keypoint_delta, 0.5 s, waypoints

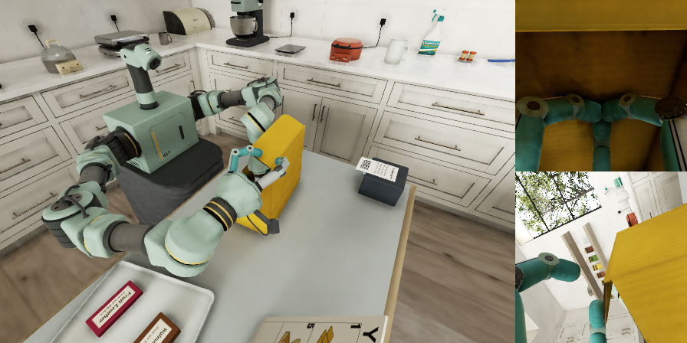R 28 309 401, 59 -12 80, -61 58 54, 43, tips 0 -30 132, 22 17 132, -28 12 132. L 29 541 540, 14 98 -15, 99 -13 5, 0, tips 0 8 130, 6 -4 130, -7 -3 132. Base. Camera 555, 0 64 76, 100 1 0

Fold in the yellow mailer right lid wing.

R502506499506494495496505504i512496502m501510501 L500513500506499499497500498t500500502i499496501m501502499 B500499500
